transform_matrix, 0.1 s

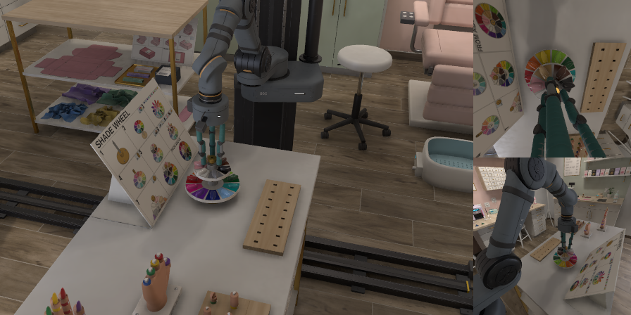R 543 -197 139, 0 0 -100, -46 89 0, 37. Base. Camera 1769 -139 985, -82 1 -57, 1 100 1
matrix: -0.885 -0.465 0.000 0.543 -0.465 0.885 0.000 -0.197 0.000 0.000 -1.000 0.139; gripper: 0.037
base: 0.000 0.000 0.000

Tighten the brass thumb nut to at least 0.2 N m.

matrix: -0.586 -0.810 -0.001 0.543 -0.810 0.586 -0.001 -0.198 0.001 0.000 -1.000 0.139
